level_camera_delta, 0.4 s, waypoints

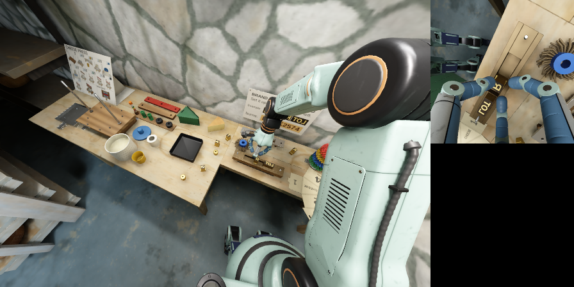R 196 614 337, -13 97 -21, 44 24 87, 27, tips 0 -20 145, 17 10 144, -22 12 145. Base. Camera 718, 0 84 54, 100 0 0

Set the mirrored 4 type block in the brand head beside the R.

R359517582519495489508t500495502i506503502m499501502 B500500500
